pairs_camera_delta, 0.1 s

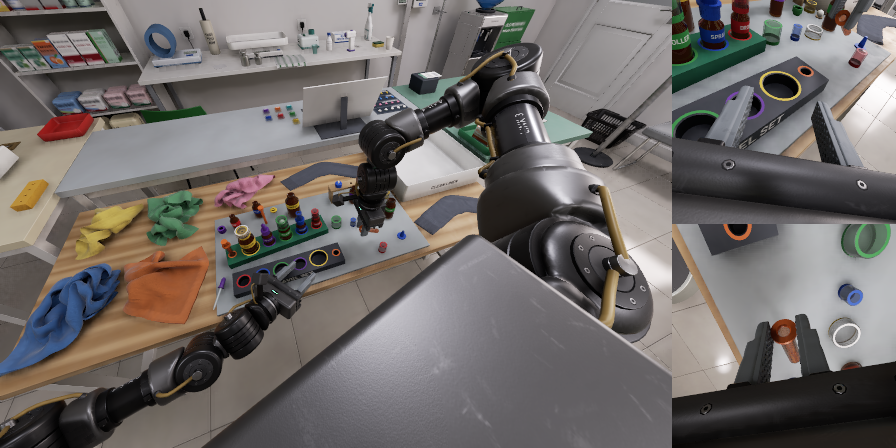R 81 13 684, -6 58 81, -30 -78 54, 23. L -94 132 616, 49 -43 75, 86 40 -33, 57. Base. Head -36 51. Camera 638, 0 -63 -78

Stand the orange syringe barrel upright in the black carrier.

R: position x=-34 y=+12 z=-16 rotation rx=-6.4 ry=-17.4 rz=+17.2 grip=-6 | L: position x=+0 y=+0 z=+0 | base forward=+0 left=+0 turn_left=+0.0
